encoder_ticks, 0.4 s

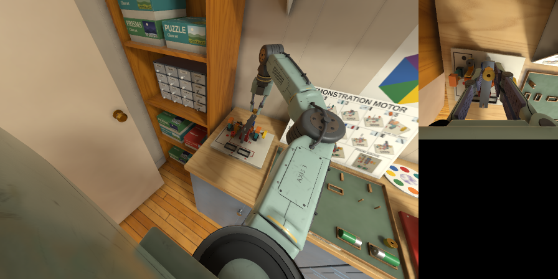R joints 13 101 -82 53 94 -102 -146, 867 154 155, 0 0 -100, 12 -99 0, 23. Torso joints 611. Base. Camera 225 42 561, 59 36 -72, 52 -85 0
2200,3192,1113,2648,3115,882,384,23,611,0,0,2048

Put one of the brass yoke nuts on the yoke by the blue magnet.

2200,3187,1112,2648,3112,886,383,13,611,0,0,2048
